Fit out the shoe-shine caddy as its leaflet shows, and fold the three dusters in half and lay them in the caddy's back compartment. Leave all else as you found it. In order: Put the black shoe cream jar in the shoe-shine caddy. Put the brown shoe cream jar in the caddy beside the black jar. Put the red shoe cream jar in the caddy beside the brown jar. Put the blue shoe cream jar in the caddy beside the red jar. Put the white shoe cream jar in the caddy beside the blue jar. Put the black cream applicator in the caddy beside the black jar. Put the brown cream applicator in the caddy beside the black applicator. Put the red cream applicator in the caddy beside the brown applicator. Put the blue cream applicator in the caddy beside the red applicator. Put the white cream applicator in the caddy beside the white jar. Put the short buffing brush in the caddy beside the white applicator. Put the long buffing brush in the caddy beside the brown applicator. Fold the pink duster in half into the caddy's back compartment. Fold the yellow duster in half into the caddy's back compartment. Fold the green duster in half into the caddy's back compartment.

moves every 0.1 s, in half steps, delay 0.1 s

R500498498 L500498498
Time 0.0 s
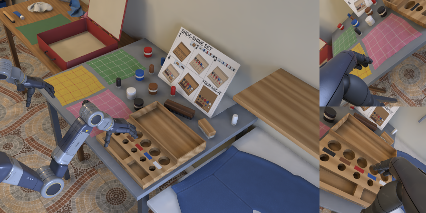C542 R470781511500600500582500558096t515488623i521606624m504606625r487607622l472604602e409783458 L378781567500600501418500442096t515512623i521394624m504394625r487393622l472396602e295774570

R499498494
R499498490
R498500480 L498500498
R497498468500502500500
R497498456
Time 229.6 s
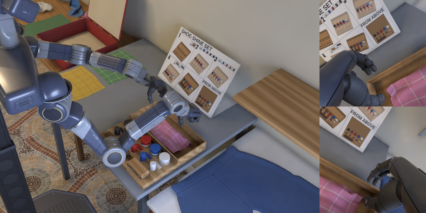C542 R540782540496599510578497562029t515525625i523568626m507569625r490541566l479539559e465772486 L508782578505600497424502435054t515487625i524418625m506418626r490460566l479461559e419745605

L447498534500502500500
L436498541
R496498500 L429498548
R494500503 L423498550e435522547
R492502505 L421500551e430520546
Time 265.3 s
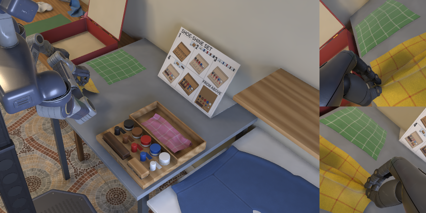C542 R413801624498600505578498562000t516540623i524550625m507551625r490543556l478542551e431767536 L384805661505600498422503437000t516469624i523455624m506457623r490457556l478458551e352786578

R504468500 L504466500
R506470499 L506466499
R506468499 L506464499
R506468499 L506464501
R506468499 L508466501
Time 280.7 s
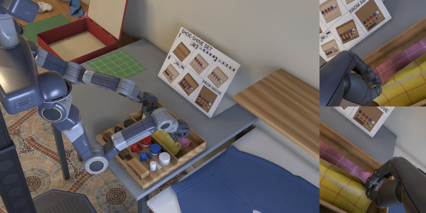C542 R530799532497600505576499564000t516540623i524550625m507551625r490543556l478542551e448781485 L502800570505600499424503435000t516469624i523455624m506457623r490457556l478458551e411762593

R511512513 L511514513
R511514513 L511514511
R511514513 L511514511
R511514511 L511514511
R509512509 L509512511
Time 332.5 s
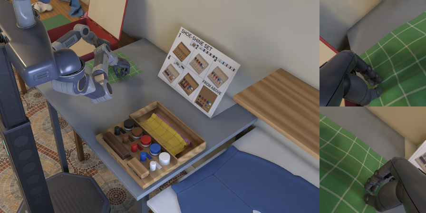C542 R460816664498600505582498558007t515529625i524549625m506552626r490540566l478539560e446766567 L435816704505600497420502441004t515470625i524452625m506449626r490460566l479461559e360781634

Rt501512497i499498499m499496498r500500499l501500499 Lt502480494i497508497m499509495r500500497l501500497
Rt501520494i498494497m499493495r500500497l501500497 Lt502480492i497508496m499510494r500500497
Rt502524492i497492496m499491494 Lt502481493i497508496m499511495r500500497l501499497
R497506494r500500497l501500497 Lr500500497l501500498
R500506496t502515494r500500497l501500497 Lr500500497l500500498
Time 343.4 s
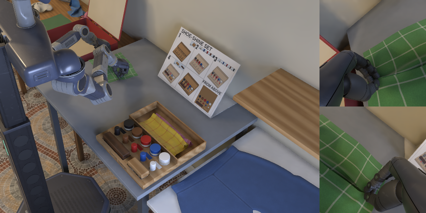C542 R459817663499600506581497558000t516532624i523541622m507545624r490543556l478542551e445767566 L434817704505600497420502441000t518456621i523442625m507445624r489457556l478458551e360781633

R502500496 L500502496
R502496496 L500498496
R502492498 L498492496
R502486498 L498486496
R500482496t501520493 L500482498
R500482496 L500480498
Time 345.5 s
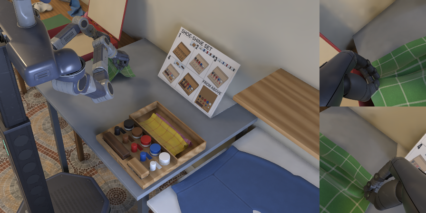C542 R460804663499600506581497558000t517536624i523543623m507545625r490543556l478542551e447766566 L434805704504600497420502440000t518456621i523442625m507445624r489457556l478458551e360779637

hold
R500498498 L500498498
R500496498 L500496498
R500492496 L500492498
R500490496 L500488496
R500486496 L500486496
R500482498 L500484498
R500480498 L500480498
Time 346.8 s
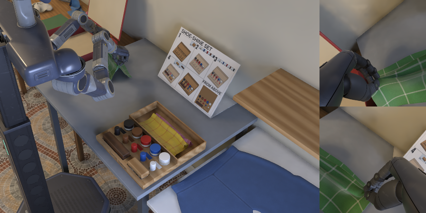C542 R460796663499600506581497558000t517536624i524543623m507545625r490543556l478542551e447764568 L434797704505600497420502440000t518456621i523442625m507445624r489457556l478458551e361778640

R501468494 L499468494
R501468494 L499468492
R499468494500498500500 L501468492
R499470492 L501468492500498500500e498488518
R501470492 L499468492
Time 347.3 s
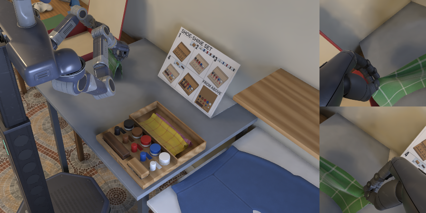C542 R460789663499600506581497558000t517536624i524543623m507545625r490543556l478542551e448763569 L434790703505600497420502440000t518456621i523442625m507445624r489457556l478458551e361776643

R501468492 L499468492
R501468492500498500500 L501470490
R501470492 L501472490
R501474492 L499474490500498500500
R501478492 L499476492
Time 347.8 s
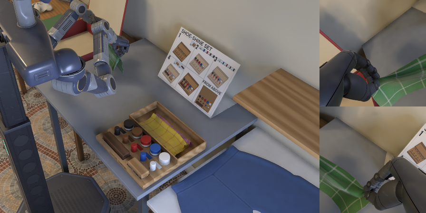C542 R460780661499600506580497559000t517536624i524543623m507545625r490543556l478542551e449761570 L434781701505600497420502440000t518456621i523442625m507445624r489457556l478458551e361773647

R501480492 L499480492
R501482494 L499482494
R499486494500498500500 L499484494
R500488496 L499488494
R502492496 L500492496
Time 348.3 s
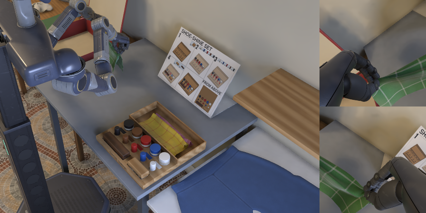C542 R461775660499600506580498560000t517536624i524543623m507545625r490543556l478542551e450760571 L434776700505600497421502439000t518456621i523442625m507445624r489457556l478458551e362772649

hold
R500498496 L500496496
L500498496
hold
hold
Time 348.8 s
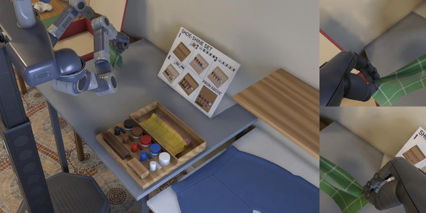C542 R461774660499600506580498560000t517536623i524543623m507545625r490543556l478542551e450760571 L434775699505600497421502439000t518456621i523442625m507445624r489457556l478458551e362772649

hold
hold
hold
hold
hold
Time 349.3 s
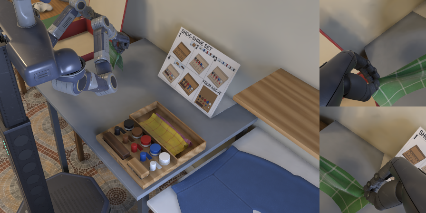C542 R461774660499600506580498560000t517536623i524543623m507545625r490543556l478542551e450760571 L434775699505600497421502439000t518456621i523442625m507445624r489457556l478458551e362772649

R502498496 L502498496
R503498494 L503498494
R505498491 L505498491
R509498489 L509498489
R513498487 L513496487
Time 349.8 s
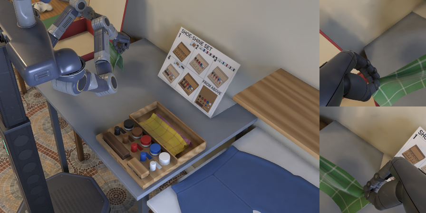C542 R462774659499600506580498560000t517536623i524543623m507545625r490543556l478542551e451760571 L435775699505600497421502439000t518456621i523442625m507445624r489457556l478458551e362772649

R514498484 L514496482
R518498480502500498500 L518498480502498500500
R522498478 L522498478502498498500
R526498475 L526496475
R529496473500498500500 L527498473
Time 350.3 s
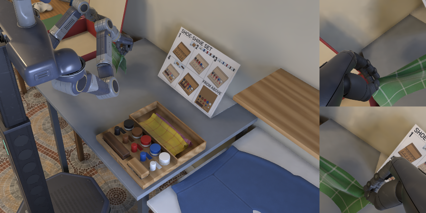C542 R466774655500600506580496560000t517536623i524543623m507545625r490543556l478542551e452762567 L440775695505600497421503438000t518456621i523442625m507445624r489457556l478458551e364772648

R533498470500498498500e520510478 L531498471
R537498468502498498500e522510476 L535496466502498498500
R539498466 L536496464
R540498464 L540498462
R544496461502498498500 L542498459502498498500e519496504
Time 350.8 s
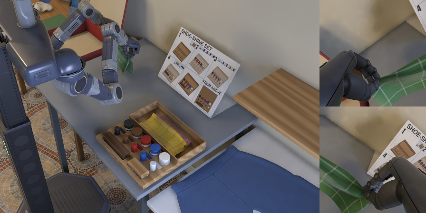C542 R475774649501600507579495561000t517536623i524543623m507545625r490543556l478542551e457766561 L447775688507600498422504437000t518456621i523442625m507445624r489457556l478458551e368773648

R546498459 L544498459
R546498459502500498500 L544496459
R546498459502500498500 L544498457502500498500
R546498461502498498500 L544498457502498498500
R546498459 L544498457502498498500
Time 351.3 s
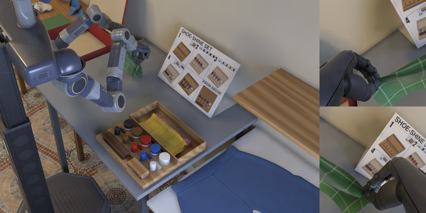C542 R488773638502600508578493562000t517536623i524543623m507545625r490543556l478542551e460769553 L461774677508600500423506437000t518456621i523442625m507445624r489457556l478458551e375772648

R546496459500498498500 L544498457
R544498459502498498500 L542498457502498498500
R544498457502500498500 L542498457
R544498457502500498500 L542498457
R542498457502498498500 L540498456502500498500e530488503
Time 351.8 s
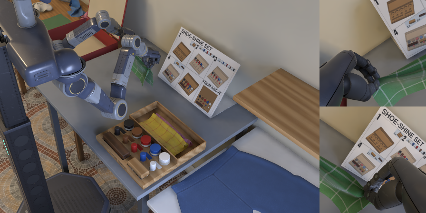C542 R500773628503599509577491563000t517536623i524543623m507545625r490543556l478542551e462772546 L472774667510600501424508436000t518456621i523442625m507445624r489457556l478458551e383770648

R540500456 L539500454502498496500
R540500456502500498500 L539500454
R540500456502500496500 L537500454502500498500
R539500454 L537500454502500498500
R539498454502498498500 L537500454502498498500
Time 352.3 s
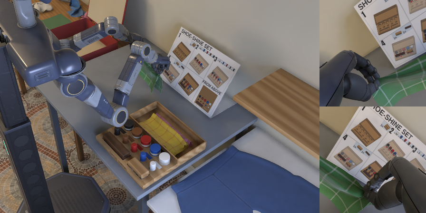C542 R511773617505599511577489563000t517536623i524543623m507545625r490543556l478542551e462775539 L483774655512599502425510435000t518456621i523442625m507445624r489457556l478458551e392768647

R539500454 L537498454
R539500454 L537500454502498498500
R540500456502498498500 L537500454e537482492
R540500456 L537500454502500498500
R538500456 L535500454
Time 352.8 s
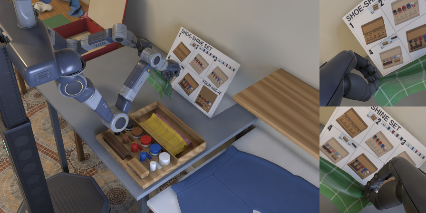C542 R524774604507599512575487564000t517536623i524543623m507545625r490543556l478542551e463776533 L495775642513599504426512434000t518456621i523442625m507445624r489457556l478458551e402764644

R538498456502500498500 L535500454502498498500
R538498456 L538500456
R539500454502498498500e512496479 L537500454
R540500456e514496478 L535500454502500496500
R538500456502500498500 L535498454
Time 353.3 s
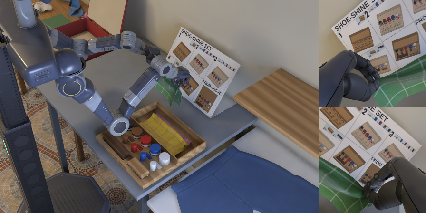C542 R535774592508599514575485565000t517536623i524543623m507545625r490543556l478542551e465775529 L506775629514599505427514434000t518456621i523442625m507445624r489457556l478458551e413760638

R538500456502500498500 L536500456502498498500
R538498456502498496500 L536500456
R538498456 L536500456502498498500
R538500456 L536500456
R536502456502500498500 L536502456502500496500e533472470
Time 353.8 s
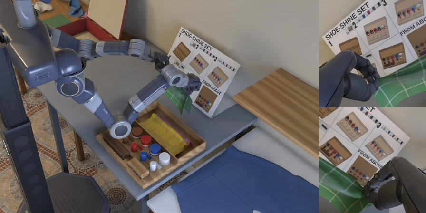C542 R546774580510598515573482566000t517536623i524543623m507545625r490543556l478542551e468774524 L517775617516598507428516433000t518456621i523442625m507445624r489457556l478458551e422755630

R536504458 L534504456
R532508460502498498500 L530508461
R528512463 L526514463502498498500
R523518467502500496500 L523518467502498496500
R519520472 L517520470
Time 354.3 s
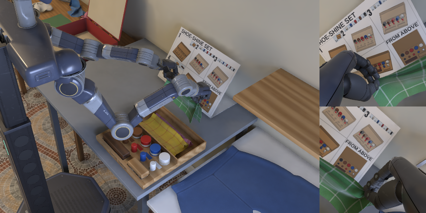C542 R555776569511598517573481566000t517537623i524543623m507545625r490543556l478542551e471772521 L526777607517598508428518433000t518456621i523442625m507445624r489457556l478458551e430749621

R514522476 L514524476502500498500
R512522479502500498500 L512524479
R510524481 L508522483502500498500
R508522483 L506520485
R507518487500500498500 L504518485500500498500
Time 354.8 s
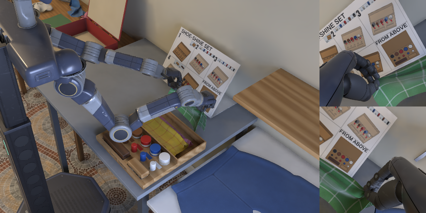C542 R561782562513598518572478566000t517537623i524543623m507545625r490543556l478542551e470773519 L531784599519598510429521433000t518456621i523442625m507445624r489457556l478458551e432747613

R505514489 L503514490500500498500
R503510492 L503510492
R501508494502500498500i496494497 L501508494502500498500
R500506496 L500506496
R498502496 L498504496
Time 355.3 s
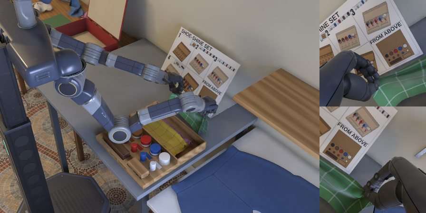C542 R563787559514597519572477566000t517537623i524544624m507545625r490543556l478542551e469774518 L533788596521597510429522433000t518456621i523442625m507445624r489457556l478458551e433747610

Ri497492496
L496498500
hold
Ri500491496
hold
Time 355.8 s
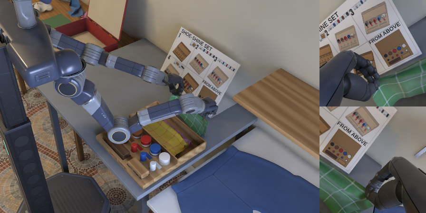C542 R563788558515597519572477566000t516537623i519546624m507544624r490543556l478542551e469774518 L533789595521597511429523433000t518456621i523442625m507445624r489457556l478458551e433747609

hold
R496498502 L494498503
R494498503 L492498503
hold
L496498502
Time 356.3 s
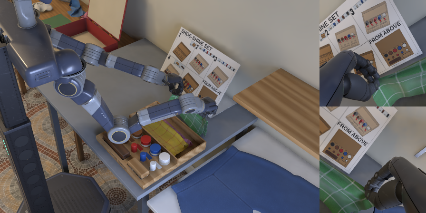C542 R563788558515597519572477566000t516537623i522545624m507544624r490543556l478542551e469774518 L533789596521597511429523433000t518456621i523442625m507445624r489457556l478458551e432747609

hold
hold
hold
hold
hold
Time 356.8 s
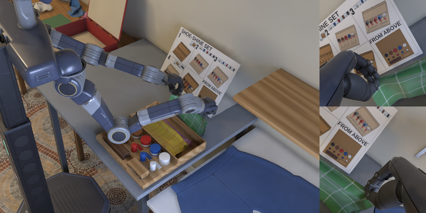C542 R563788559514597519572477566000t516537623i522545624m507544624r490543556l478542551e469774518 L533789596521597511429523433000t518456621i523442625m507445624r489457556l478458551e432747610

hold
hold
hold
hold
hold
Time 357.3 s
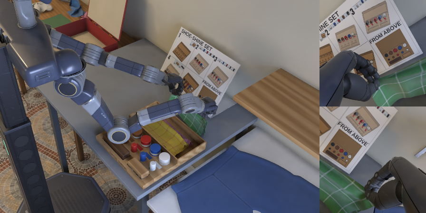C542 R563788559515597519572477566000t516537623i522545624m507544624r490543556l478542551e469774518 L533789596521597511429523433000t518456621i523442625m507445624r489457556l478458551e432747610

hold
L496498498
R494498499 L494498499
R492498497 L492498497
R489498495 L489500495
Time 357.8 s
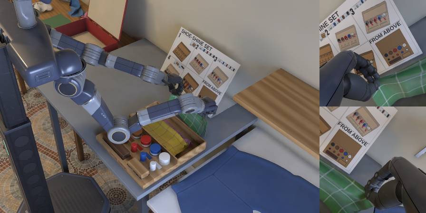C542 R563788558515597519572477566000t516537623i522545624m507544624r490543556l478542551e468774518 L533789596521597511429523433000t518456621i523442625m507445624r489457556l478458551e432747610

R487498491 L485500492
R485500490 L483500490
R483500488 L481500490
R480500486502500500500 L481500488502500498500
R480500486502500498500 L480500486
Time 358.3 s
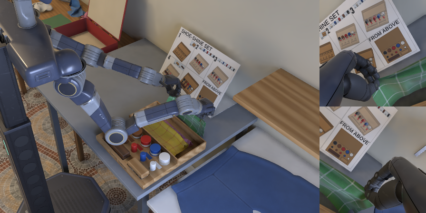C542 R560788556515597519572476566000t516537623i522545624m507544624r490543556l478542551e466776517 L530790593521597511429523433000t518456621i523442625m507445624r489457556l478458551e431750610

R480500486 L478500486
R480500486 L478500486
R480502486 L481500488
R479502488502500500500 L481502488502500498500
R479500488502500498500 L478502486
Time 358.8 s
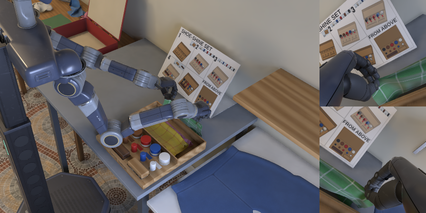C542 R556789552516597520572475565000t516537623i522545624m507544624r490543556l478542551e461778516 L525790590522597511430524433000t518456621i523442625m507445624r489457556l478458551e429753611

R480502486 L478502486
R480502486 L480502486
R480502486 L480502486502500500500e498502500
R480502486502500498500 L480502486e498502500
R480504486 L481502488502500498500e496506500
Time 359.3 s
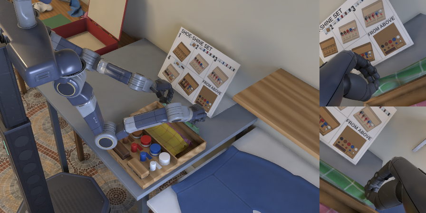C542 R551790549516596521571474565000t516537623i522545624m507544624r490543556l478542551e456781515 L521791586523597512430525433000t518456621i523442625m507445624r489457556l478458551e427755611

R480504486 L480504486
R480504486 L481504488
R480504486502500498500 L480506486500500498500
R481504488 L480506486
R481504488 L480504486502500500500
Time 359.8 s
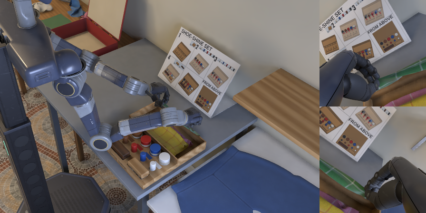C542 R546791545518596522571472565000t516537623i522545624m507544624r490543556l478542551e451783515 L516792582525596513430527434000t518456621i523442625m507445624r489457556l478458551e426757610

R483504488 L481504488
R485504490 L485504490502500498500
R487502491502500498500 L487504491
R489502493 L489502495
L492500497m499507497
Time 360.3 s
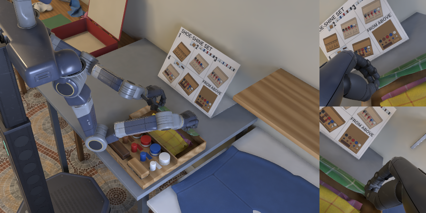C542 R542793542519596523571471564000t516537623i522545624m507544624r490543556l478542551e447784515 L512794579526596515430529434000t518456621i523442625m507445624r489457556l478458551e424759609

R496498498 L494500499
Li499510497
hold
Li498511496
Lt499487495
hold
R496498500
L496498500m499507497
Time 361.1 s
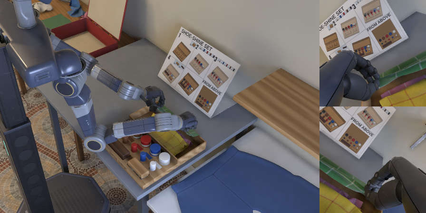C542 R542793541519595523571470564000t516537623i522545624m507544624r490543556l478542551e446784515 L511794578526596515430529434000t518456622i523443625m506446624r489457556l478458551e424760609

R496500498 L494500499i498511496
R494502497 L494502497
R491504495 L491502495
R489504493 L489504493
R487506493 L487506493
R485506492 L485506494i498512496
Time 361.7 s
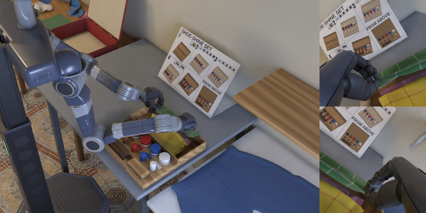C542 R540794540519595523571470564000t516537623i522545624m507544624r490543556l478542551e445785515 L510795577526596515430529434000t518456622i523443625m505447624r489457556l478458551e423760609

R485506492 L485506492
R487506491 L485508490t500486494
R487508491 L485508492
R487508489 L487508491m500506497
R485506490 L487506491
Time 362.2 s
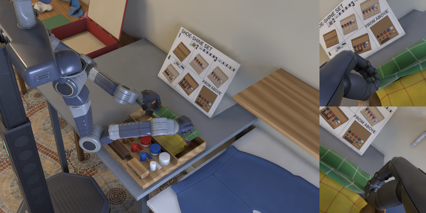C542 R538796538519595523571470564000t516537623i522545624m507544624r490543556l478542551e441785515 L507797575526596515430529434000t518456622i523443626m505448624r489457556l478458551e422762608

R485506492 L485506492
R487508491 L485508492
R487508491 L485508492
R487508491 L487508491
R485508492 L487508491
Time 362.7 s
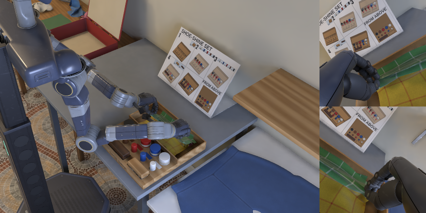C542 R535799535519595523571470564000t516537623i522545624m507544624r490543556l478542551e438786516 L504800572526595515430529434000t518456622i523443626m505448624r489457556l478458551e421764607

R485508492 L487508491
R487508491 L485508492
R487508491 L485510492
R487508491 L487510491
R489508491 L487510493
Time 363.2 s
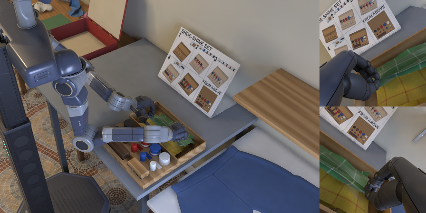C542 R531802532519595523571470564000t516537623i522545624m507544624r490543556l478542551e434787516 L501803569526596515430529434000t518456622i523443626m505448624r489457556l478458551e419765606

R489510491 L487510493
R487510493 L489510493
R489510493 L489510493
R491508495 L489508493
R491508495 L491508495e502498500
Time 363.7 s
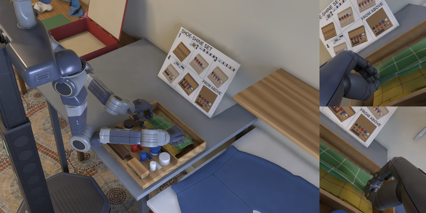C542 R529805530519595523571470564000t516537623i522545624m507544624r490543556l478542551e432787517 L499806567526595515430529434000t518456622i523443626m505448624r489457556l478458551e418766605

R492506497 L494506497
R494504499 L494504499
hold
hold
hold
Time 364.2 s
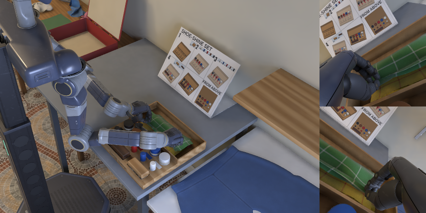C542 R527807529519595523571470564000t516537623i522545624m507544624r490543556l478542551e430787517 L497808566526596515430529434000t518456622i523443626m505448624r489457556l478458551e418766605

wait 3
Rt500511496i500498499m499499498r500499502l500499501 Lt499493497i499506497m501501498r500501501l501501501
Rt499498500i502512502m500513501r500497504l501498503 Lt498508501i500495499m501491501r501502503l501502505
Rt499487501i502521502m501521501r500498508l501498507 Lt497519502i501487499m501483501r501503507l501503505
Rt499484502i501520502m500522502r500499505l501499505 Lt497522502i501486500m501482502r500502508l501502506
Ri500515500m499516501r500500503 Lm500489501l500501504
Ri499508499m499508500r500500502l500500502 Lt500506500l500500502
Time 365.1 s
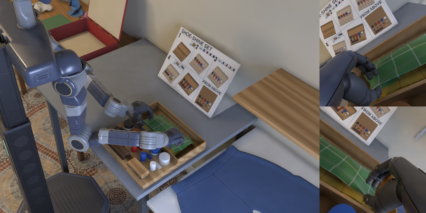C542 R528807529519595523571470564025t515526624i525565626m507566625r490541563l479539557e431787517 L497807566526595515431529434027t515473624i524431625m506431625r490460564l479461558e418766605

Lt500505501i500499500l500500501
Rr500500502l500500502 Lt500505501
R496498498r500500502 Lt499506501
Lt499507501
hold
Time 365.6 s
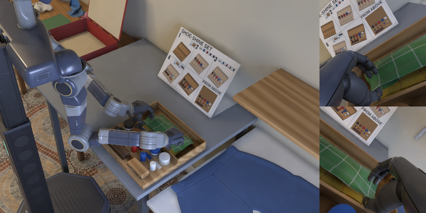C542 R527807529519595523571470564033t515523625i524571625m506571625r490540566l479539559e431787517 L497807567526596515431529434030t515474624i524429625m506429625r490460566l479461559e418766605

Lt499508501
hold
Lt499508500
Lt499508500
Lt499509500
L494500497
R498496500 L494498497t499510501
R498490500 L493494495
R496486500498498500500 L493490495
R496484500 L494486497498500500500
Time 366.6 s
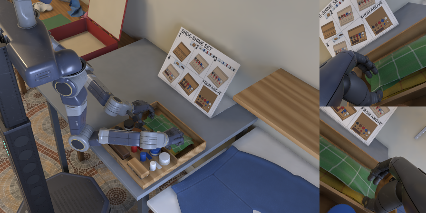C542 R528806529519595523571470564033t515523625i524571625m506571625r490540566l479539559e431787517 L498807567526596515431529434034t515477624i524429625m506429625r490460566l479461559e418766605

R498480502498500502500 L496482498498500502500
R498476502 L496476500498500502500t500503500
R498472500496500502500 L498472500498500502500t500500499
R496468500496500504500 L498468500496500504500t501495500
R496464500496500504500 L496464500496500504500t501494500
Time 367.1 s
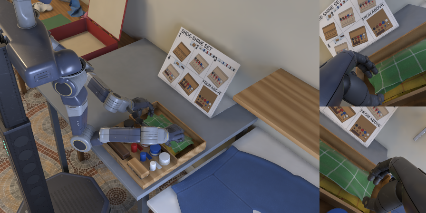C542 R527801529517596521571473565033t515523625i524571625m506571625r490540566l479539559e433787517 L497801566524596513430526434040t514484625i524429625m506429625r490460566l479461559e419765605

R496460498494500505500 L496460500496500504500
R494458499495500507500 L494458499495500507500t500497500
R494458497495500507500 L494458497495500507500
R494458497495500507500 L494460497495500507500
R494460497495500507500 L494460497495500507500
